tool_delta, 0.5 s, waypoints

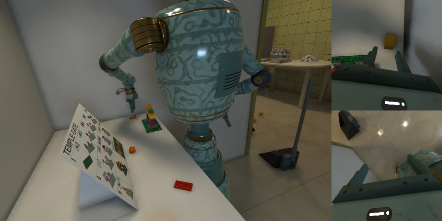R 381 508 1021, 45 89 -5, -18 3 -98, 110. L -265 408 1109, 1 100 -2, 0 2 100, 50. Base. Camera 1240, -3 37 93, 100 8 0

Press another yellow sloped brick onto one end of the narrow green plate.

R500500500 L503508518498501494500 B500500500
